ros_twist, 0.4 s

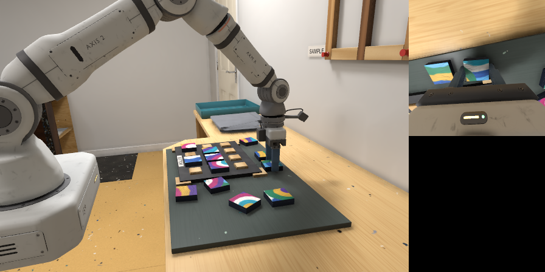R 675 146 828, 0 0 -100, -19 -98 0, 54. Base. Camera 311 -566 1156, 21 94 -28, 97 -23 -6

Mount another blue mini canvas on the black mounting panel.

twist: {linear: {x: -0.001, y: 0.001, z: 0.048}, angular: {x: 0.00, y: 0.00, z: -0.07}}
gripper: {position: 0.045}
cmd_vel: {linear: {x: 0.000, y: 0.000}, angular: {z: 0.000}}
